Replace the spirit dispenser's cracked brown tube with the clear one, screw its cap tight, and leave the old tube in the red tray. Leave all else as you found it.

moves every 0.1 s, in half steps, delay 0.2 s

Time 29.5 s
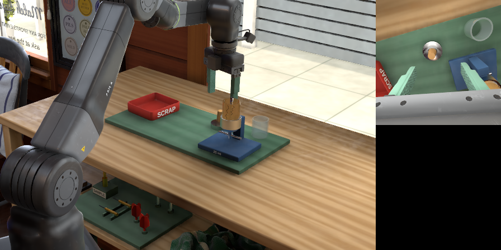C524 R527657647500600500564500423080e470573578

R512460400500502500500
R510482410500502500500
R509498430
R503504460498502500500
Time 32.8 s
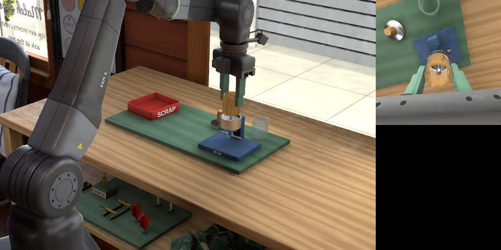C524 R531652619500600500562500421044e468559560

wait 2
R498474498
R498446498
R496418500
R492410506
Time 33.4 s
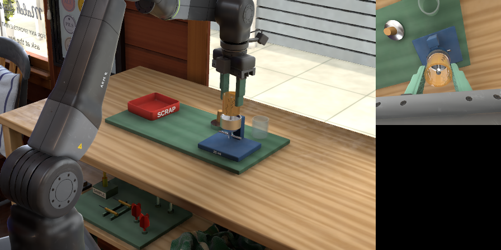C524 R531650619500600500561500421044e468559560

R480418518
R469440533
R453468551
R441494565
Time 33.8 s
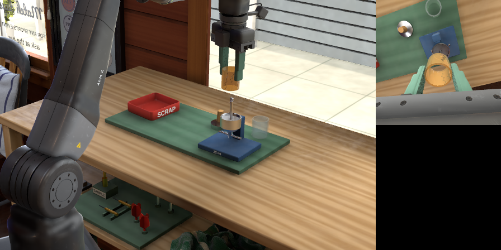C524 R530635621500600500561500421044e464556557

R435520571
R435536571
R437544569
R437548567
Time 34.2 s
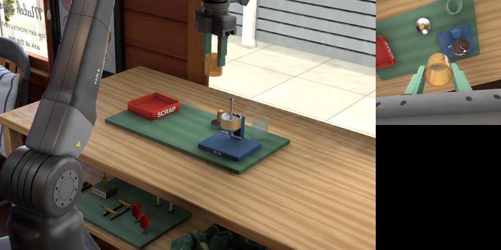C524 R519630633500600500562500421044e460558563

R437552567
R439554567
R441554565
R441554565
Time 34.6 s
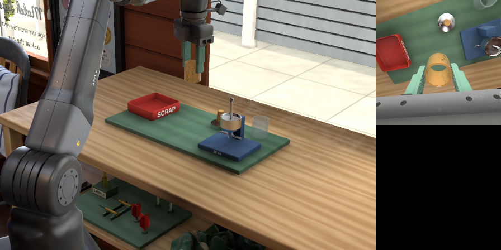C524 R504642650500600500562500421044e457563573

R439552565
R439552567
R439548567
R441542565
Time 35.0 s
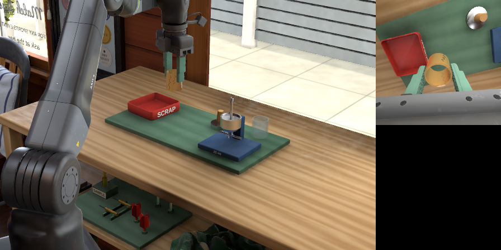C524 R492654665500600500561500421044e453571584

R447528555
R459514543
R476504522
R492500506
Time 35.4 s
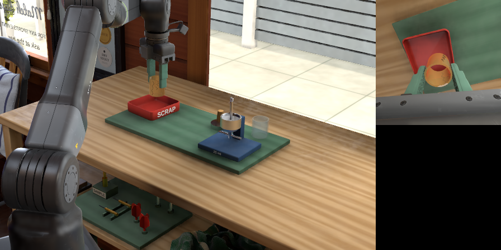C524 R481662677500600500562500421044e448581594

hold
hold
R502522500
R506544500
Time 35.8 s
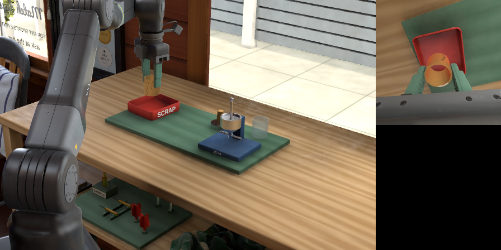C524 R477664682500600500562500421044e446584596

R508552500
R504542500
R500532498
R498522498500500500522
